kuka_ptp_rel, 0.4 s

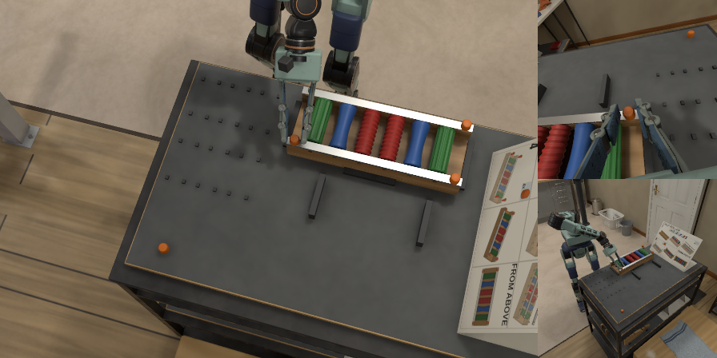R joints 36 66 64 134 33 -58 109, 542 175 108, 71 21 -67, 29 -96 0, 30. Torso joints 437. Camera 1131 452 1485, -32 -19 -93, -39 92 -6

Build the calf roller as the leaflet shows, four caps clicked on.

PTP_REL {A1 2.73, A2 -7.72, A3 5.26, A4 -0.62, A5 9.69, A6 4.68, A7 -3.00}
